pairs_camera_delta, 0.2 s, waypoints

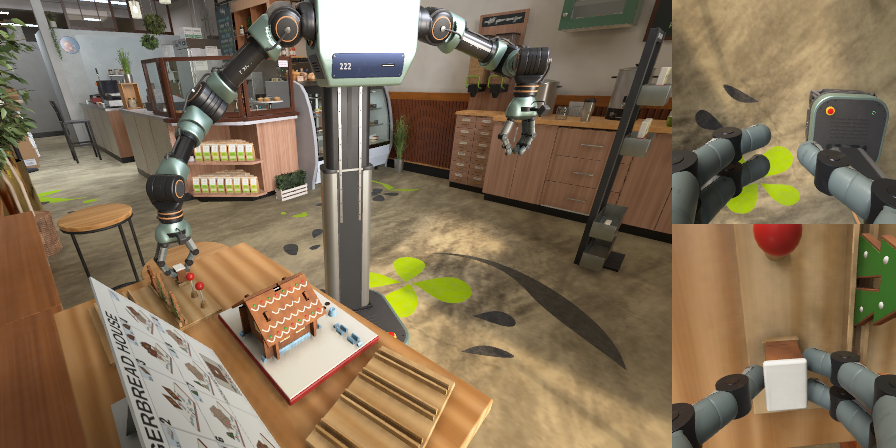R -442 126 917, -4 93 37, -71 23 -66, 22, tips 0 -20 146, 12 20 147, -12 20 147. L 531 -223 972, 2 91 42, -96 13 -24, 17, tips 0 18 146, 12 -17 147, -12 -17 146. Base. Camera 546, -2 -91 -42

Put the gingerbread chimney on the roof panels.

R: rotation rx=+0.4 ry=-0.1 rz=+0.1 grip=-16 thumb thumb_x=+0 thumb_y=+6 thumb_z=-3 index index_x=+0 index_y=-4 index_z=-2 middle middle_x=+0 middle_y=-4 middle_z=-2 | L: position x=-1 y=+0 z=+0 rotation rx=-0.4 ry=-0.2 rz=+0.6 grip=+1 thumb thumb_x=+0 thumb_y=+1 thumb_z=+0 index index_x=+0 index_y=+0 index_z=+0 middle middle_x=+0 middle_y=+0 middle_z=+0 | base forward=+0 left=+0 turn_left=+0.0
